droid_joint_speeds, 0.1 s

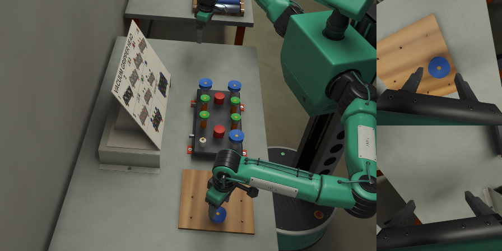R joints 124 83 -108 128 -77 100 -97, 402 -401 171, 0 0 -100, 61 79 0, 110. L joints 93 61 -92 94 91 -91 -21, 607 410 80, 0 1 -100, 81 59 0, 69. Torso joints 577. Base. Camera 945 1016 1151, -23 -65 -72, -96 28 5

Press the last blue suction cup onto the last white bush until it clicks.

[0.00, 0.00, 0.00, 0.00, 0.00, 0.00, 0.00, 0.00, 0.00, 0.00, 0.00, 0.00, 0.00, 0.00, 0.00, 0.37, 0.000, 0.000, 0.000, 0.00]
